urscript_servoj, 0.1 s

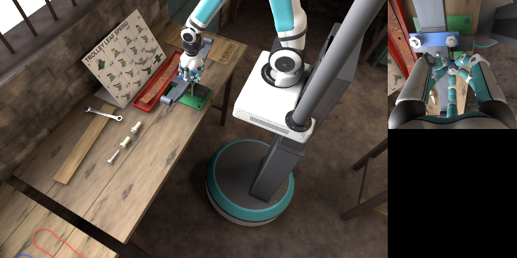R joints -6 16 135 0 29 -117, 425 38 1020, 0 0 -100, -54 84 0, 29, tips 0 -23 147, 21 -7 146, 13 18 146, -13 19 147, -22 -7 147. Torso joints 811. Base. Camera 34 795 1923, 24 -47 -85, -89 -45 0
servoj([-0.0997, 0.2834, 2.3532, 0.0029, 0.5060, -2.0460])
rq_move(207)
set_thumb([0.000, -0.023, 0.147])
set_index([0.021, -0.007, 0.146])
set_middle([0.013, 0.018, 0.146])
set_ring([-0.013, 0.019, 0.147])
set_little([-0.022, -0.007, 0.147])
set_torso([0.811])
set_base([0.000, 0.000, 0.0000])

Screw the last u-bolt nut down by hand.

servoj([-0.1003, 0.2837, 2.3519, -0.0010, 0.5082, -2.4520])
rq_move(208)
set_index([0.022, -0.007, 0.146])
set_middle([0.012, 0.018, 0.146])
set_ring([-0.013, 0.018, 0.146])
set_little([-0.023, -0.007, 0.147])
set_base([0.000, 0.000, -0.0002])
